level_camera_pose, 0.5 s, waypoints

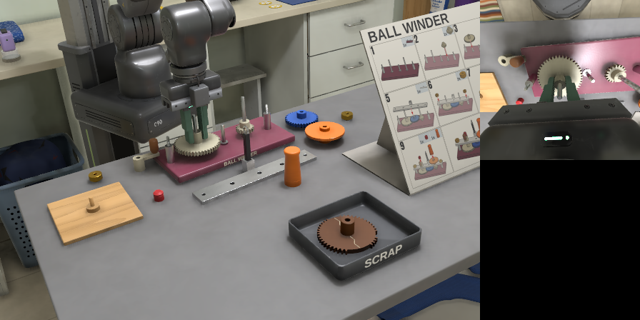R -122 482 989, 0 100 0, 85 1 53, 21. Camera 543, -3 48 87, 100 7 0
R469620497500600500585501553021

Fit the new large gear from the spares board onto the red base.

R469624497500600500585500553042
